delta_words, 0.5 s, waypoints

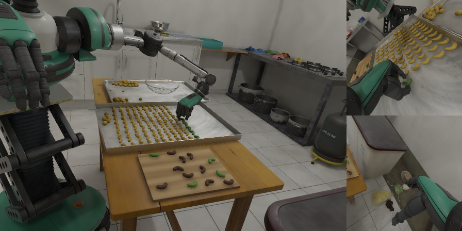R -231 153 373, 0 100 0, 77 0 -64, 96, tips 15 -12 123, 21 106 124, 4 106 125, -13 107 122, -28 104 102. L 112 471 1023, 0 100 2, 89 -1 45, 12, tips 15 -28 124, 15 -67 125, 7 -43 70, -9 -40 62, -21 -40 56. Base. Camera 490, 5 41 91, 99 -13 0

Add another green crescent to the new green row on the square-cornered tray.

R right 0 L right 2 up 40 near 21 ccw 5 close 1t500499501i500502500m500499504r499500504l500500503 B500500500
